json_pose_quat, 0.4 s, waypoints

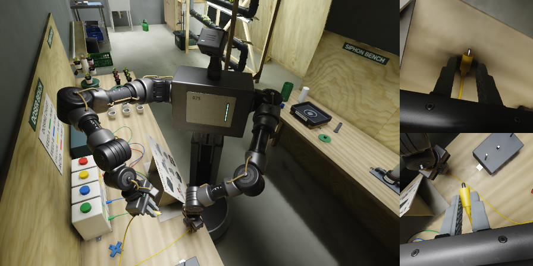R 555 -148 345, -1 42 -91, 100 4 0, 13. L 444 -15 25, 0 -1 -100, 73 69 -1, 29. Base. Camera 916 24 1071, -75 -6 -66, -13 99 6
{"right": {"position": [0.555, -0.148, 0.345], "rotation": [0.156, -0.678, -0.703, -0.151], "gripper": 0.013}, "left": {"position": [0.444, -0.015, 0.025], "rotation": [0.000, -0.395, -0.919, 0.003], "gripper": 0.029}, "base": [0.000, 0.000, 0.000]}

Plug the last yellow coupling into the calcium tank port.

{"right": {"position": [0.554, -0.148, 0.345], "gripper": 0.000}, "left": {"position": [0.444, -0.015, 0.013], "rotation": [-0.001, -0.395, -0.919, 0.003]}}
